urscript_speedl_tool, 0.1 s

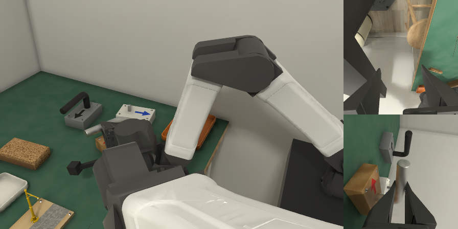R -153 474 634, -36 10 93, -6 -99 9, 18. L 16 447 229, 25 86 44, -93 9 36, 75. Camera 557, 2 56 83, 100 -4 0

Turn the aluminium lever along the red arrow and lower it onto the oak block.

speedl(in_tool([-0.007, 0.007, 0.001, -0.03, -0.05, 0.03]), a=5) # right
rq_move(135) # right
speedl(in_tool([0.000, 0.000, 0.000, 0.00, 0.00, 0.00]), a=5) # left
rq_move(0) # left
